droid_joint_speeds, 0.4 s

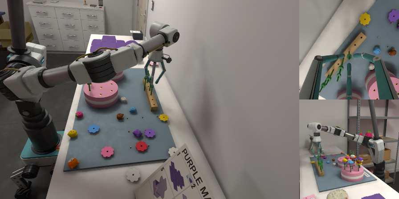R joints 126 17 -98 53 -73 100 25, 719 -57 140, 0 -1 -100, -98 -18 0, 32, tips 0 -23 200, 19 12 200, -19 11 199. Torso joints 167. Base. Camera 505 -844 652, 20 76 -62, 98 -17 11

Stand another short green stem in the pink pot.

[-0.04, 0.02, -0.01, 0.06, -0.02, -0.05, 0.03, 0.82, 0.000, 0.000, 0.000, 0.000, 0.000, 0.000, 0.000, 0.000, 0.000, 0.000, 0.000, 0.000, 0.000]
